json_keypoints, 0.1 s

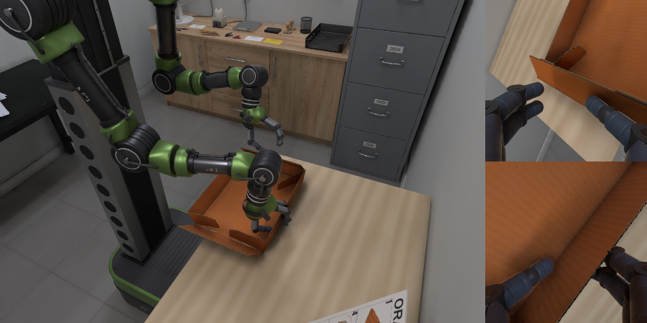R 570 -81 826, 29 33 -90, 60 67 43, 35, tips 0 -23 143, 12 32 147, -12 26 146. L 450 155 914, 66 -25 -71, -75 -32 -58, 46, tips 0 30 145, 12 -33 147, -12 -33 147. Base. Camera 790 -667 1595, -37 67 -64, 89 45 -4
{"right": {"points": [535.4, -120.1, 934.1, 553.4, -99.4, 814.1, 586.4, -62.6, 837.9], "thumb": [0.0, -22.7, 142.7], "index": [11.5, 32.5, 146.7], "middle": [-11.5, 26.0, 146.4]}, "left": {"points": [371.1, 185.5, 999.1, 425.5, 144.4, 894.9, 475.1, 165.4, 933.7], "thumb": [0.0, 30.5, 145.2], "index": [11.5, -33.0, 146.8], "middle": [-11.5, -33.0, 146.8]}, "base": [0.0, 0.0, 0.000]}

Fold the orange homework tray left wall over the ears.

{"right": {"points": [533.3, -120.6, 929.2, 550.0, -101.0, 808.3, 585.4, -60.9, 834.3], "thumb": [0.0, -29.2, 145.7], "index": [11.5, 28.4, 146.7], "middle": [-11.5, 27.1, 146.8]}, "left": {"points": [380.3, 186.1, 992.3, 431.6, 137.6, 888.9, 483.3, 174.5, 922.0], "thumb": [0.0, 36.0, 146.2], "index": [11.5, -33.2, 147.0], "middle": [-11.5, -33.2, 147.0]}, "base": [0.0, -0.1, 0.000]}
